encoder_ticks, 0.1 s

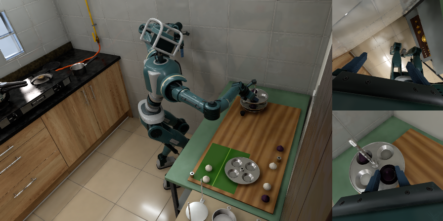R joints 94 72 -98 111 -116 47 38, 551 -315 124, 69 15 -71, 21 -98 0, 41. L joints 13 116 21 133 132 -96 47, 251 299 267, 0 0 -100, 0 -100 0, 110. Torso joints 294. Base. Camera -265 -1489 1143, 15 78 -61, 95 -27 -12
3112,2873,939,3316,726,2582,2475,41,2199,3368,2284,3556,3553,960,2578,110,294,0,0,2048

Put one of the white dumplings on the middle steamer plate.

3126,2887,950,3328,744,2604,2466,41,2200,3367,2284,3557,3553,960,2578,110,294,0,0,2048
